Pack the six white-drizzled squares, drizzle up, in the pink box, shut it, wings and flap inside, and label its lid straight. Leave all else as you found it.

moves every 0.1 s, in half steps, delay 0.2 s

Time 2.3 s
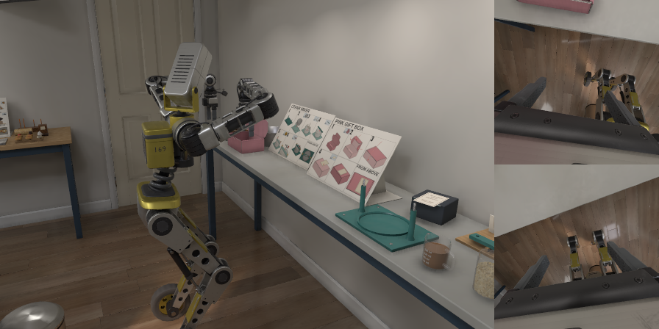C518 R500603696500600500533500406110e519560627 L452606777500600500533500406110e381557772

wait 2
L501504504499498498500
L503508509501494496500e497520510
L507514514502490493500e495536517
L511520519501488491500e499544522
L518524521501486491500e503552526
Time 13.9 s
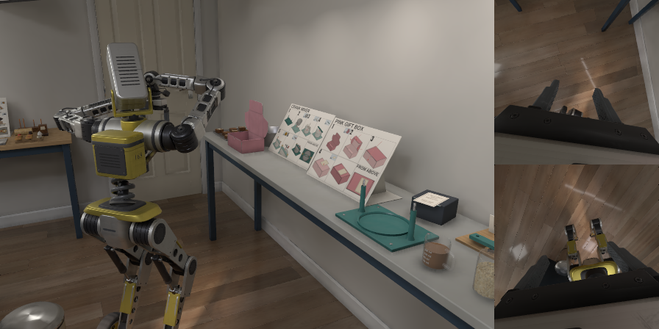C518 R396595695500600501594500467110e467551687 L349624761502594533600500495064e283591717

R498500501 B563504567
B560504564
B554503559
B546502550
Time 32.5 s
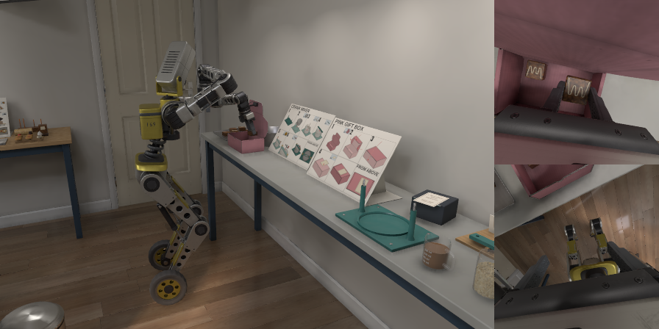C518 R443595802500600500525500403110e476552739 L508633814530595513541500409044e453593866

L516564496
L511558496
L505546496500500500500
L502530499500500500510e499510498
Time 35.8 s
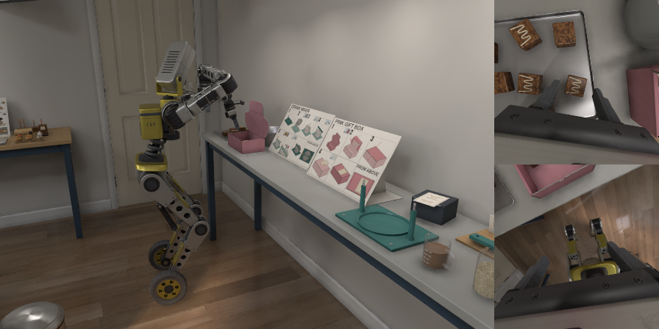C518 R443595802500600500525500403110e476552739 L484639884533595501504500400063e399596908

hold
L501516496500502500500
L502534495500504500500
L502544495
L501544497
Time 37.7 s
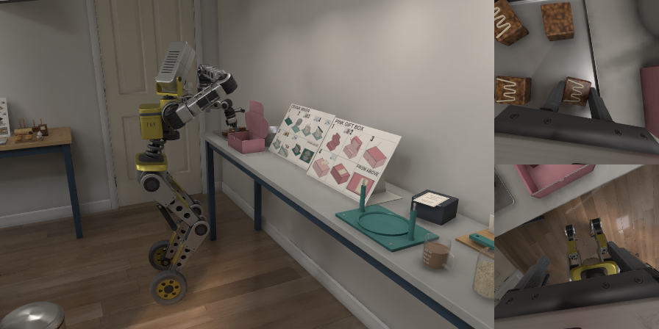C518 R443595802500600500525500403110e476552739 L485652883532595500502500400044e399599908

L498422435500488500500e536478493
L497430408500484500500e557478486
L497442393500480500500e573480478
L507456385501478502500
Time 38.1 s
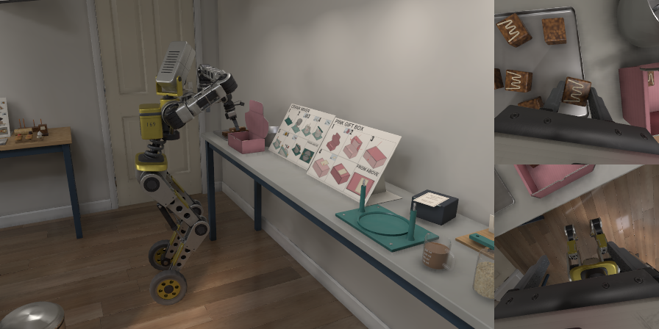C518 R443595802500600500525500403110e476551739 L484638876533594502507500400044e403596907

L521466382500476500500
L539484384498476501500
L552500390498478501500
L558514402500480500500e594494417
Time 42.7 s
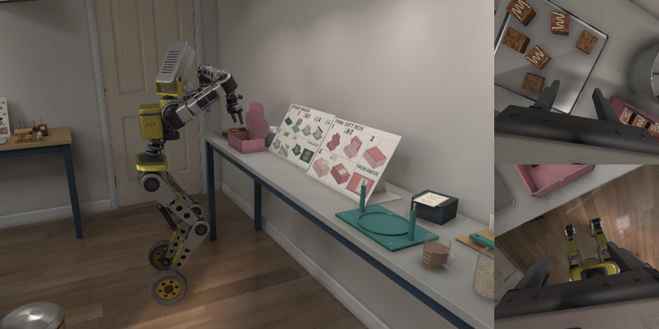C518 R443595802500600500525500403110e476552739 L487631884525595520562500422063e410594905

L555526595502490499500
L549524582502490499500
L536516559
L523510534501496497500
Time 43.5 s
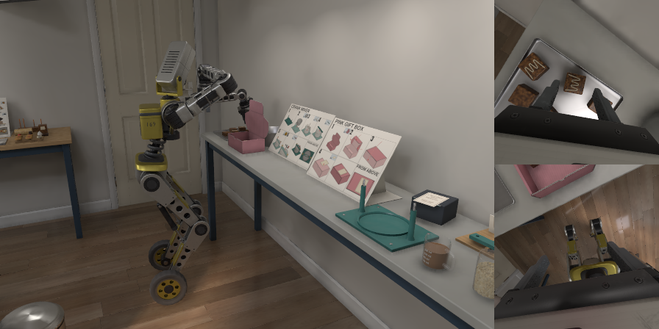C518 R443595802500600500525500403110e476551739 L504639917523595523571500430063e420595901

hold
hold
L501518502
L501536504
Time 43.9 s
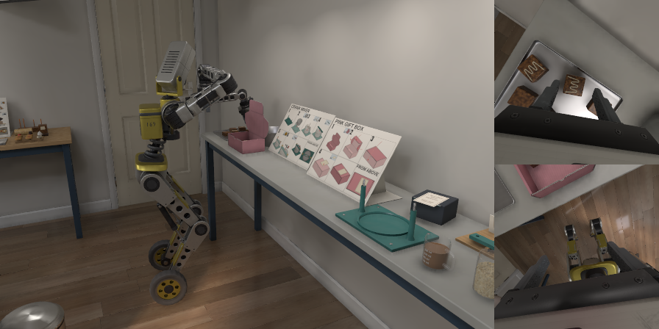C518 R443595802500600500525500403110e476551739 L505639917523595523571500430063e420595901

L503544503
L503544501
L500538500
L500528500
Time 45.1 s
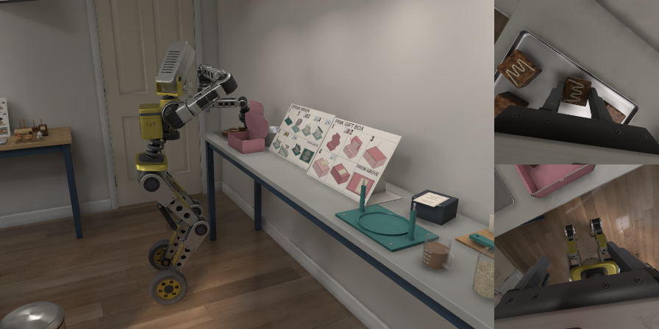C518 R443595802500600500525500403110e476551739 L505652917523595523571500429044e420600900

hold
L500476500
L496452495
L482438473500502500500e483472512
L464438447500506500500
L448450425501508502500
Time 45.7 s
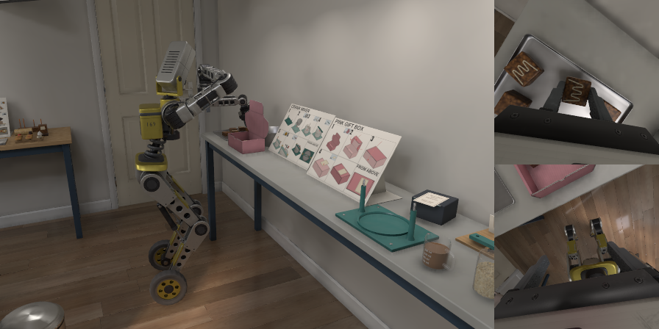C518 R443595802500600500525500403110e476551739 L505647917523594523571500429044e420599901

L438464410499510503500
L433472403498512501500
L431472404498512501500
L433472403499512503500
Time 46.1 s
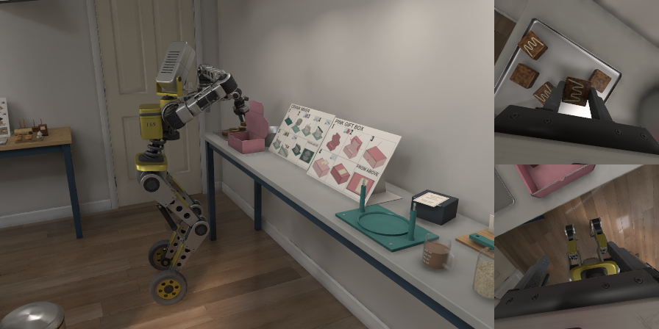C518 R443595802500600500525500403110e476552739 L494636902525594522567500425044e411595905

L436474400499512503500e491484503
L443476395498512501500
L454480389498512501500
L474488382501514502500
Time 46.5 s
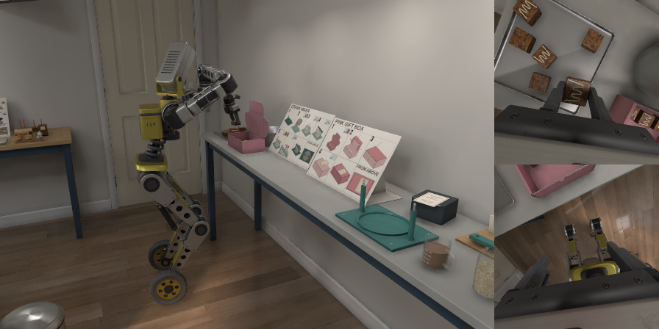C518 R443595802500600500525500403110e476552739 L478629878527594519558500419044e406592907

L495494381501514502500
L517504381498514501500
L533510386498514501500
L545516401500512500500e588500438
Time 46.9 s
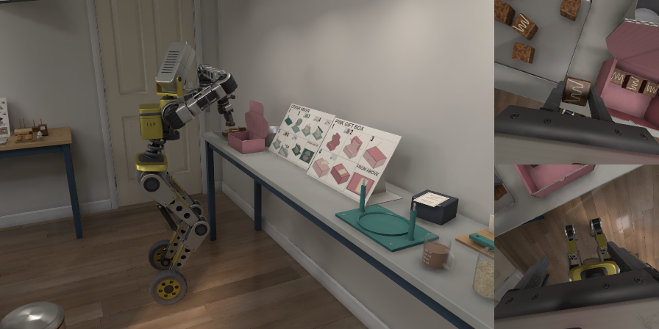C518 R443595802500600500525500403110e476552739 L474627852528594517550500413044e423592900

L547516419500510500500e568498446
L538512446497506499500
L525508468497504499500
L514504484
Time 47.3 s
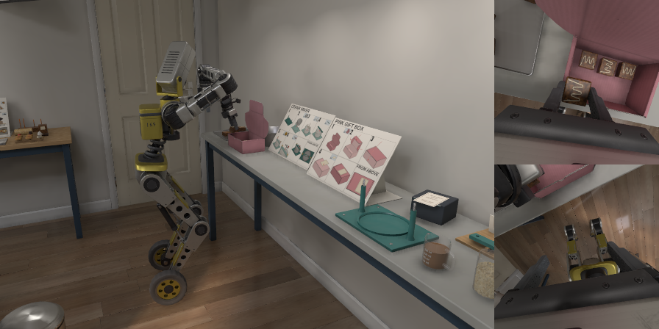C518 R443595802500600500525500403110e476551739 L484630832529595514543501410044e438592888

L505502492
hold
L502500499
hold
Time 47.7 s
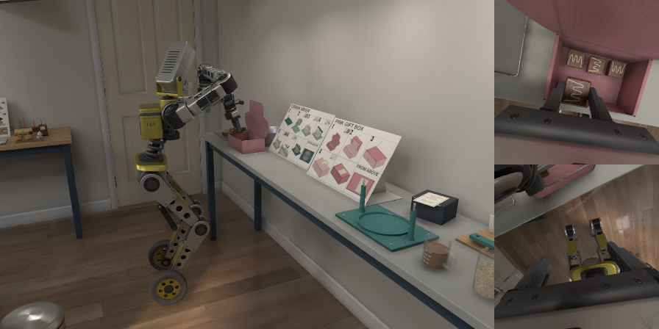C518 R443595802500600500525500403110e476552739 L486631829529595513542500409044e440592886

hold
hold
L502516506
L506536511
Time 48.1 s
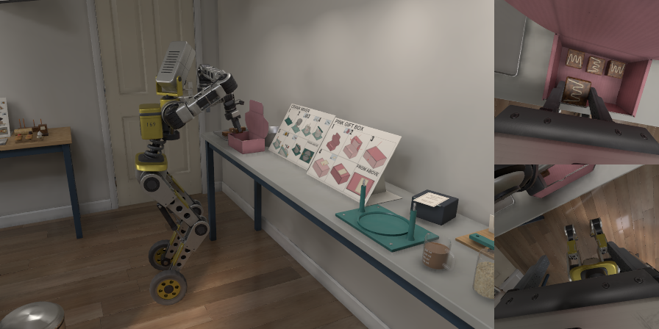C518 R443595802500600500525500403110e476552739 L487631829529595513542500409044e440592886

L509552514
L509560514
L507564512
L504560511
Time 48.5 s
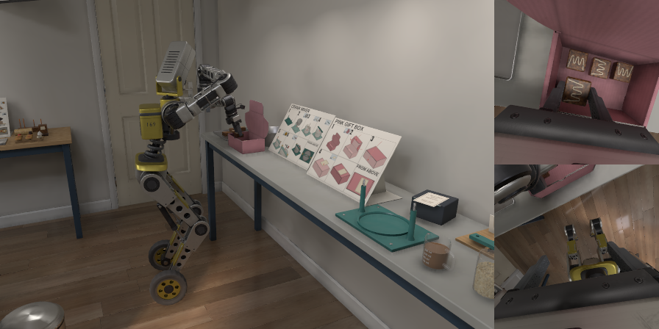C518 R443595802500600500525500403110e476552739 L488639831529595513542500409044e439596887

L503546508
L501530502502500499510
L499516498500500500508
L501504497
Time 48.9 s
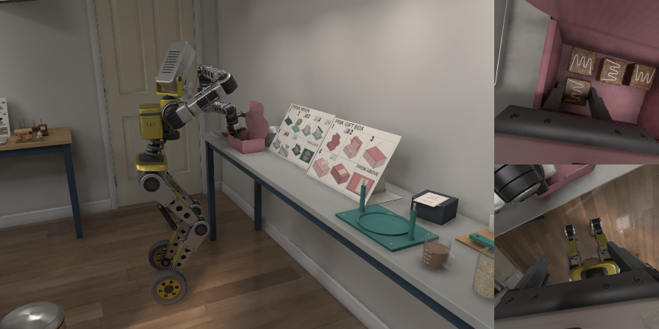C518 R443595802500600500525500403110e476552739 L489651833529595514542500409051e437603888

L502500499500500500500
hold
hold
hold
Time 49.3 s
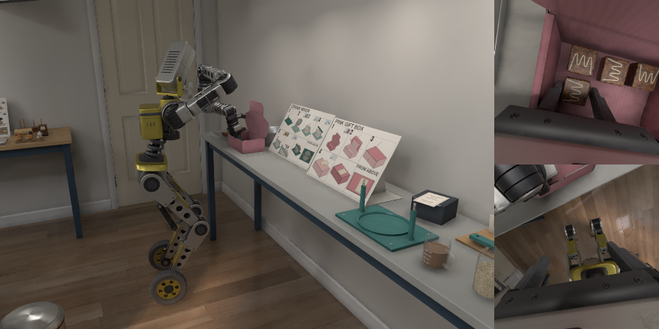C518 R443595802500600500525500403110e476552739 L489652833529595514542500409052e437603888

L497474499
L495448498e506468500
L486422497
L474414505500502500503
L452440538500504500500
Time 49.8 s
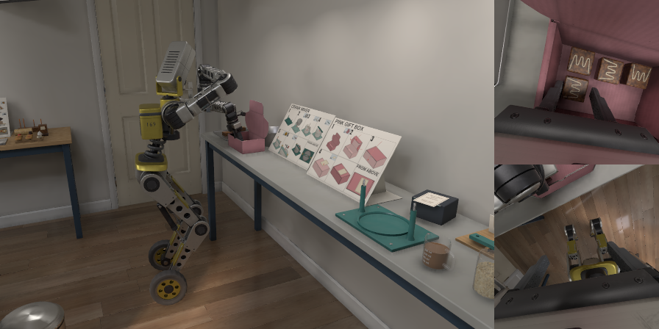C518 R443595802500600500525500403110e476552739 L489646832530595513542500409052e437600888

L439480577500506500504
L453502606500508500500
L479508618501508502500
L499508621501508502500e399494545
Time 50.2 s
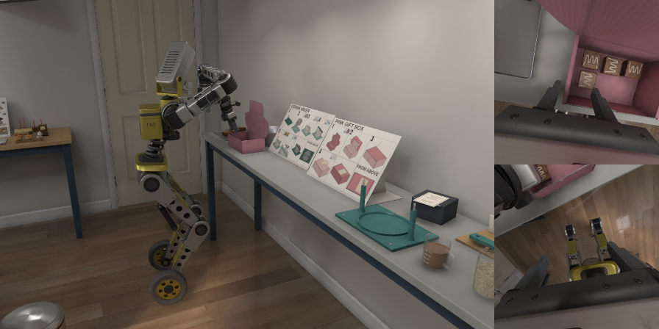C518 R443595802500600500525500403110e476552739 L479634841531594513539500408056e428595896

L510508622500508500503
L516508622500508500500
L521508622500508500500
L522506622502508499500
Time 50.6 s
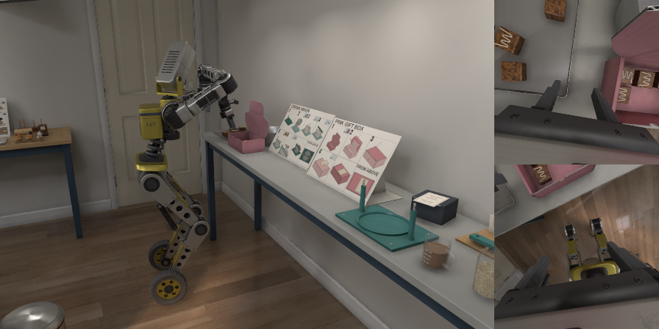C518 R443595802500600500525500403110e476551739 L478635867531595510533500406059e406594907

L522506622502508499500
L524506621502508499500
L524506621500508500504
L526506620500508500500
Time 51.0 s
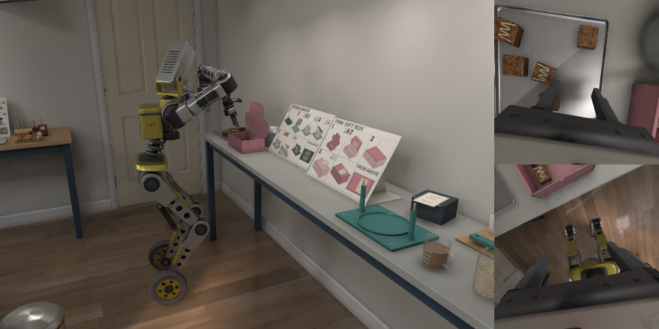C518 R443595802500600500525500403110e476552739 L482637894531595508527500404059e396594909

L525506616502508499500e526494497
L524506608502508499500e536498493
L519504595502506499500e540498492
L514506567502504499500e533500492
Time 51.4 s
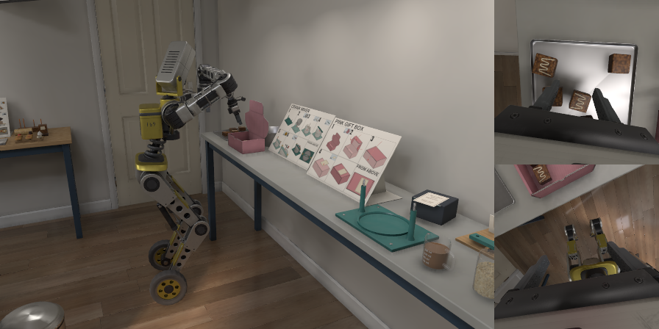C518 R443595802500600500525500403110e476552739 L487639920532595506521499402063e399594908

L510502541502502499500
L507500519
L505500509
hold
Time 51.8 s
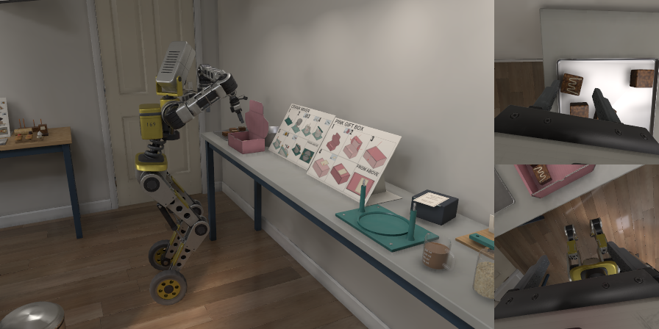C518 R443595802500600500525500403110e476552739 L490640937532595505518499402063e406594906

hold
L500500500500502500500
L500500500
hold
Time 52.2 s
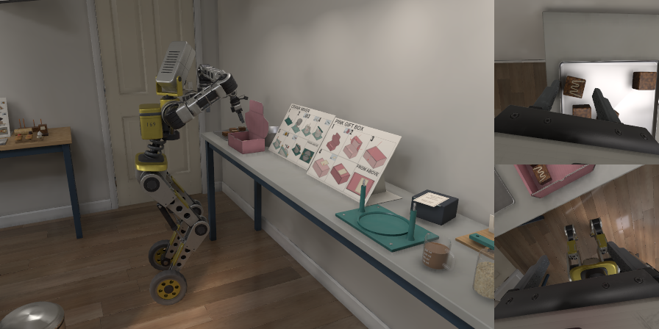C518 R443595802500600500525500403110e476552739 L491640937532595506518500402063e407595906

hold
L499516498
L497534499
L496544501
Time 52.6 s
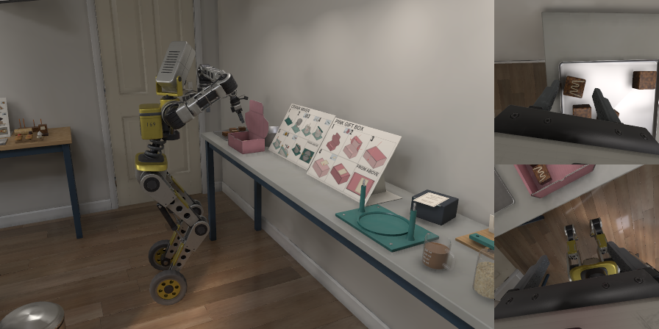C518 R443595802500600500525500403110e476552739 L491641937532594505517500401063e407595906

L498544501
L500538500
L500528500
L500514500
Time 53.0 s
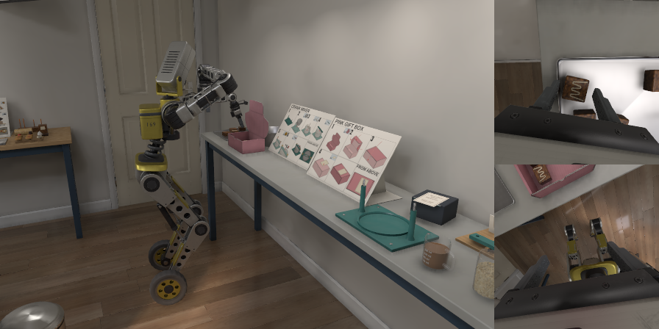C518 R443595802500600500525500403110e476552739 L490649937532595505517500401063e406597906

L500504500
hold
L500500500500500500476
hold
hold
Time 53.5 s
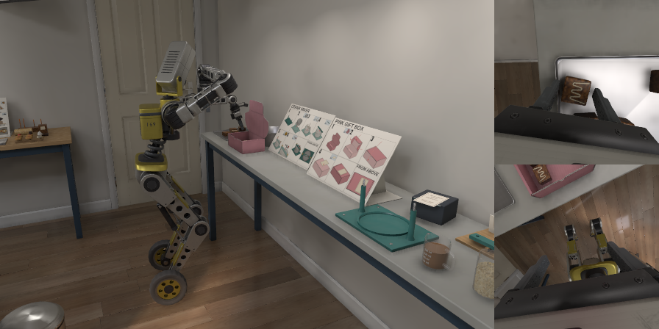C518 R443595802500600500525500403110e476552739 L490652937532594505517500401063e406599906

hold
hold
hold
L500476500
L499450492
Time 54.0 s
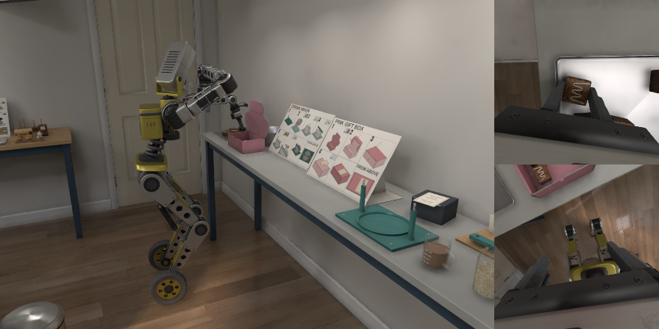C518 R443595802500600500525500403110e476552739 L490652937532594505517500401044e406599906

L497440461
L493444426500496500500
L491458399500494500500
L490472383498494501500
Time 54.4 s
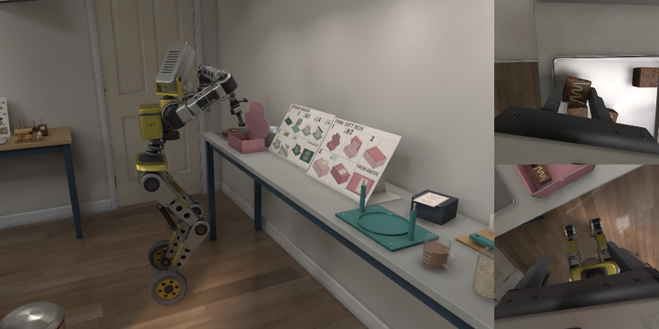C518 R443595802500600500525500403110e476552739 L490642931532594506518500402044e404596907

L488480377498494501500e489488504
L487482375498494501500
L487482375498494501500
L489482374499494503500
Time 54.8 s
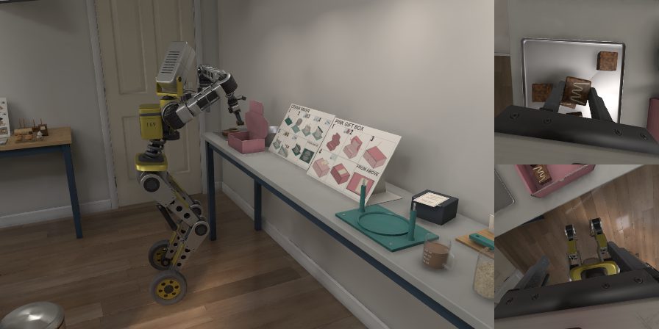C518 R443595802500600500525500403110e476552739 L487635906532594508523500403044e399594908

L489482374499494503500
L489480374500492500500
L489480374500492500500
L489482374498494501500e570488475
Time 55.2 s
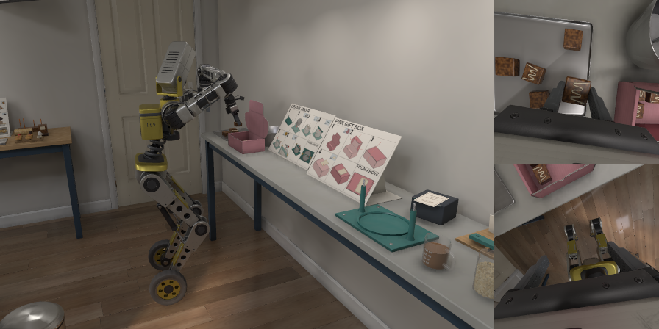C518 R443595802500600500525500403110e476552739 L484631876531594510529500404044e406593906

L491484376498494501500e581484465
L496486376498494501500e590488455
L504490375500494500500e595488440
L513494376500492500500
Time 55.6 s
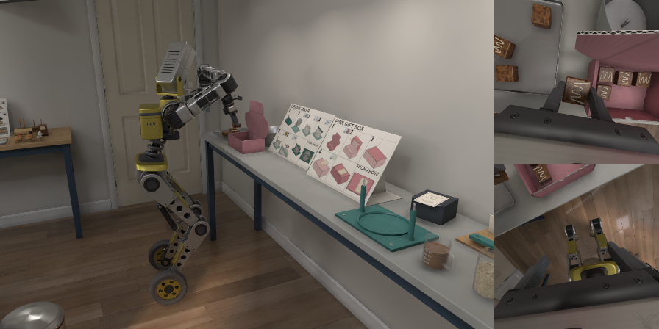C518 R443595802500600500525500403110e476552739 L483627849531595511533500406044e424591899

L524502379498492501500
L535508383498494501500e582482409
L543514395499494498500e566476412
L547516413499494498500e552488420
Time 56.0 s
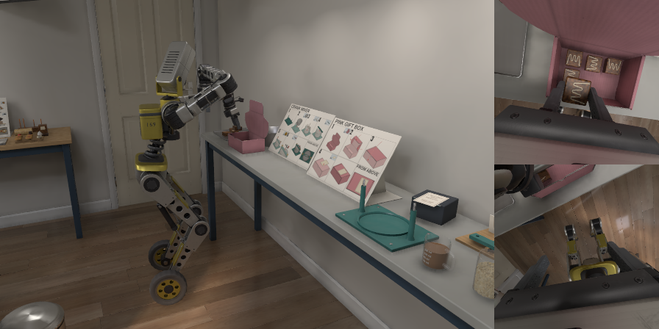C518 R443595802500600500525500403110e476552739 L488627822529595513539501408044e444588881

L538514442e533500444
L526510467497498499500e518504466
L516506486e507502485
L506504494500500500500
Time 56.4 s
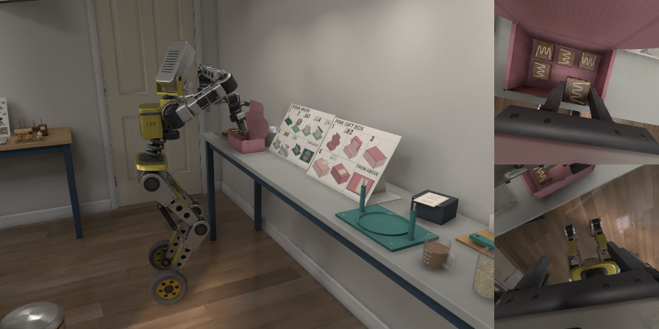C518 R443595802500600500525500403110e476551739 L496630808529595514542500409044e453586867

L503500497
hold
L501500502
hold
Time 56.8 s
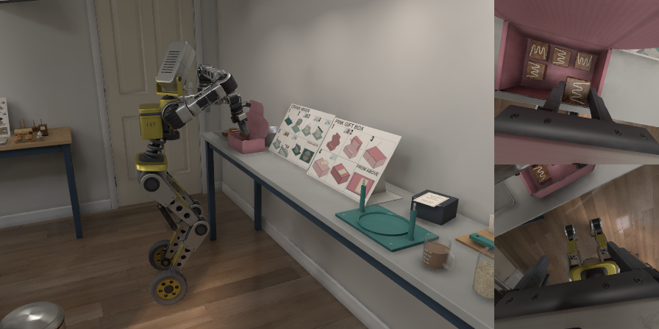C518 R443595802500600500525500403110e476551739 L497630807529595514542500409044e453586866

hold
hold
L504516501
L510536498
L514554497
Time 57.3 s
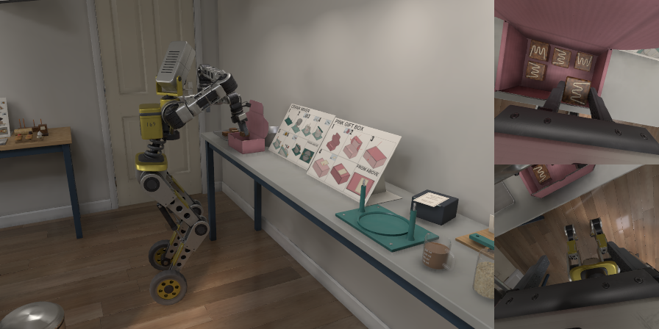C518 R443595802500600500525500403110e476551739 L497630807529595514542500409044e453586866

L514562497
L512562498
L511558496
L508546497
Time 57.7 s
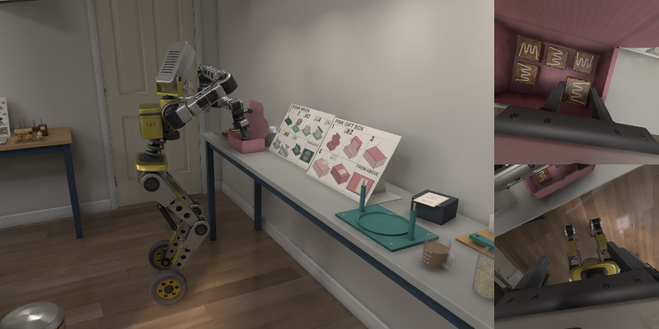C518 R443595802500600500525500403110e476551739 L499641807529595514542500409044e454592865

L502530499499500498510
L498514501500500500508
L499504503
hold
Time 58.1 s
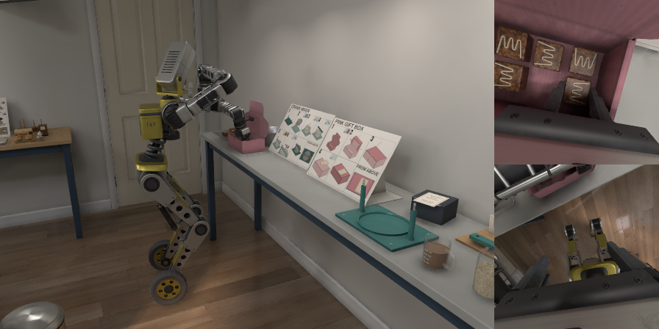C518 R443595802500600500525500403110e476551739 L501652806530595514542500409054e454598864

L500500500
hold
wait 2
L498478501e499484504
L496452501e500466506
